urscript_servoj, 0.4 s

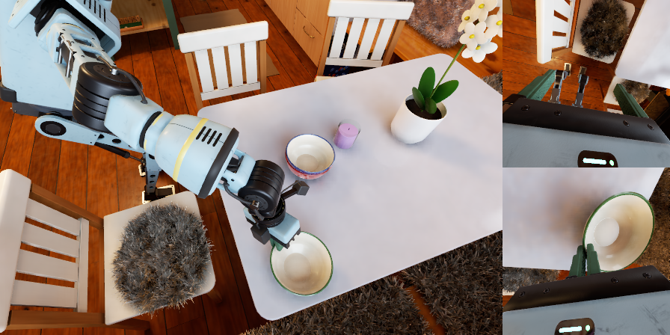R joints -28 105 24 46 116 -56 -66, 419 -823 802, 13 -23 -96, 48 -83 27, 5. L joints 149 1 -86 84 -64 97 -95, 427 -72 1055, 0 0 -100, 0 -100 0, 110. Torso joints 332. Camera 304 -981 1391, 18 53 -83, 95 -32 0
servoj([-0.4888, 1.8406, 0.4225, 0.8010, 2.0243, -0.9791, -1.1502]) # right
rq_move(243) # right
servoj([2.5939, 0.0205, -1.5021, 1.4641, -1.1166, 1.6882, -1.6529]) # left
rq_move(0) # left
set_torso([0.332])

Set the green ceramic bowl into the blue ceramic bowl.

servoj([-0.1312, 1.8104, 0.3400, 0.9697, 1.7811, -1.1471, -0.9925]) # right
rq_move(255) # right
servoj([2.5938, 0.0214, -1.5020, 1.4649, -1.1167, 1.6880, -1.6529]) # left
